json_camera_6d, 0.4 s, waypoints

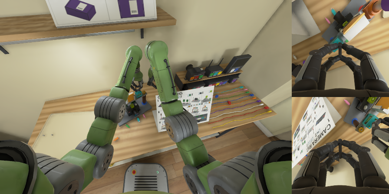R 73 -80 639, 13 41 90, -88 -38 29, 6, tips 18 -11 146, 18 11 147, -18 5 146, -18 -6 146. L -67 -66 730, -2 62 78, -98 -18 12, 6, tips 18 10 146, 18 -12 146, -18 -6 145, -18 5 145. Base. Head 0 52. Camera 1616, 0 -61 -79
{"right": {"position": [0.073, -0.080, 0.639], "rotation": [-0.466, 0.829, -0.310, -0.876, -0.383, 0.294], "gripper": 0.006, "thumb": [0.018, -0.011, 0.146], "index": [0.018, 0.011, 0.147], "middle": [-0.018, 0.005, 0.146], "ring": [-0.018, -0.006, 0.146]}, "left": {"position": [-0.067, -0.066, 0.730], "rotation": [-0.216, 0.762, -0.611, -0.976, -0.180, 0.122], "gripper": 0.006, "thumb": [0.018, 0.010, 0.146], "index": [0.018, -0.012, 0.146], "middle": [-0.018, -0.006, 0.145], "ring": [-0.018, 0.005, 0.145]}, "base": [0.000, 0.000, 0.000], "head": [0.001, 0.909]}

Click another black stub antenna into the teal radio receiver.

{"right": {"position": [0.072, -0.080, 0.639], "rotation": [-0.466, 0.829, -0.309, -0.876, -0.381, 0.296], "gripper": 0.000, "thumb": [0.018, 0.002, 0.140], "index": [0.018, -0.010, 0.138], "middle": [-0.018, -0.012, 0.136], "ring": [-0.018, 0.011, 0.136]}, "left": {"position": [-0.064, -0.064, 0.731], "rotation": [-0.221, 0.762, -0.608, -0.975, -0.180, 0.128], "gripper": 0.000, "thumb": [0.018, -0.004, 0.140], "index": [0.018, 0.009, 0.136], "middle": [-0.018, 0.011, 0.136], "ring": [-0.018, -0.013, 0.136]}, "base": [0.000, 0.000, 0.000], "head": [0.001, 0.909]}
